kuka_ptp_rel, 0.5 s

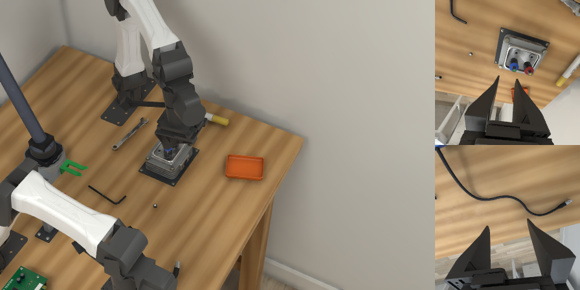R joints -1 26 74 81 87 4, 397 -294 115, -2 5 -100, 9 100 5, 75. L joints 35 3 102 69 95 38, 282 131 117, 14 1 -99, -6 100 0, 32. Camera 875 -861 1435, -28 59 -76, 89 45 3

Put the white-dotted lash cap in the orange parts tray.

L: PTP_REL {A1 8.58, A2 19.92, A3 -13.90, A4 -1.33, A5 -1.51, A6 8.54}
